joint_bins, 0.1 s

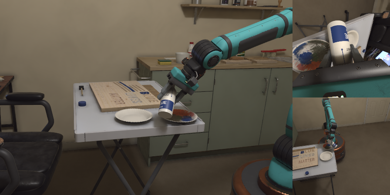R joints -4 -7 115 -25 41 109, 694 -14 101, 54 -24 -80, 84 8 54, 52. Camera 1026 918 413, -25 -92 -30, -97 25 3

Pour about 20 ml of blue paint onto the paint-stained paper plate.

129 126 132 127 125 143 104
